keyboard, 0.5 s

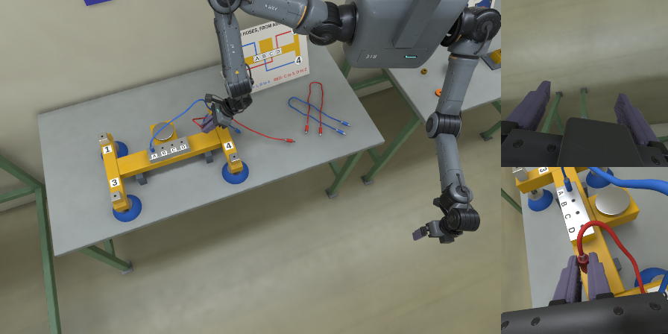R -164 1117 707, -68 71 -17, -20 4 98, 15. L 672 1199 298, 0 100 0, -100 0 -1, 94. Base. Camera 1335, 1 90 43, 100 -1 0

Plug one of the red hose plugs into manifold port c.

R> a67 f17 s27 k1 q1 j14 x15
